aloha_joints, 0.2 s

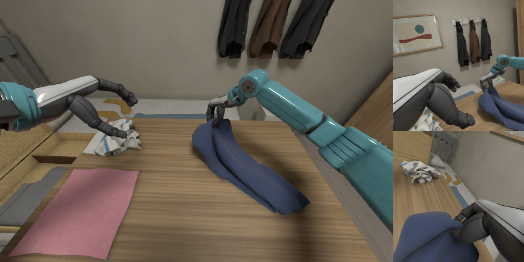R joints 78 35 -54 84 66 -72 19, 639 -163 373, -10 15 -98, 92 40 -3, 1, tips 19 40 123, 25 58 125, 4 54 125. L joints 66 39 -24 137 60 -83 64, 478 93 558, 16 -60 -79, -92 19 -33, 70, tips 15 -4 125, 21 -90 125, 4 -89 126. Torso joints 203. Base. Head -10 42. Camera 196 -14 746, 73 -13 -67, -17 -99 0
[1.156, 0.685, -0.417, 2.386, 1.040, -1.442, 1.110, 0.73, 0.015, -0.004, 0.125, 0.021, -0.090, 0.125, 0.004, -0.089, 0.126, 1.368, 0.615, -0.939, 1.467, 1.155, -1.248, 0.331, 0.01, 0.019, 0.040, 0.123, 0.025, 0.058, 0.125, 0.004, 0.054, 0.125, 0.203, 0.000, 0.000, 0.000, -0.173, 0.732]

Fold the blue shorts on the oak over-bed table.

[1.155, 0.686, -0.416, 2.386, 1.041, -1.440, 1.109, 0.73, 0.015, -0.004, 0.124, 0.021, -0.090, 0.125, 0.004, -0.089, 0.125, 1.350, 0.553, -0.948, 1.355, 1.141, -1.189, 0.288, 0.00, 0.020, 0.073, 0.106, 0.019, 0.036, 0.115, 0.005, 0.044, 0.119, 0.203, 0.000, 0.000, 0.000, -0.173, 0.733]
